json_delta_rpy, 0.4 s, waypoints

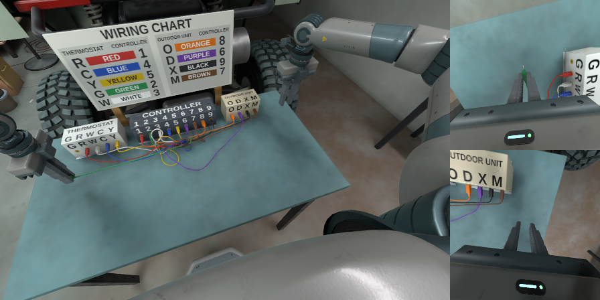R 612 -444 131, 0 0 -100, 0 -100 0, 25. L 559 376 74, 0 -1 -100, 100 -5 0, 11. Base. Camera 124 -24 636, 55 -18 -82, -32 -95 0

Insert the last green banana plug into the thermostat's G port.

{"right": {"position": {"x": -0.1, "y": 0.3, "z": 0.2}}, "left": {"position": {"x": 6.4, "y": 11.9, "z": -0.5}, "rotation": {"roll": 0.5, "pitch": -0.1, "yaw": -1.1}, "grip": 0.00}, "base": {"forward": 0.2, "left": 0.0, "turn_left": 0.0}}
